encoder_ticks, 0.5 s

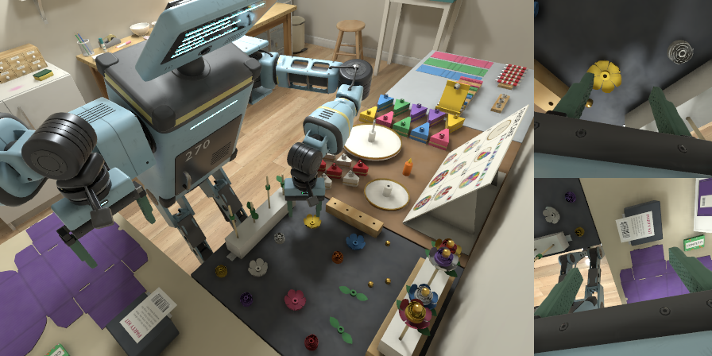R joints 26 111 27 123 -56 101 -139, 321 -381 365, 0 0 -100, 0 -100 0, 110. L joints 115 25 -106 114 -97 75 -143, 406 68 74, 1 -2 -100, -80 -60 0, 71. Torso joints 432. Base. Camera 772 -450 819, -51 52 -68, 76 65 -7
2340,3308,2357,3446,1407,3194,466,110,3352,2336,843,3344,948,2896,417,71,432,0,0,2048

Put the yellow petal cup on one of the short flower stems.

2339,3309,2357,3446,1406,3194,465,110,3326,2367,814,3312,931,2875,275,71,432,0,0,2048
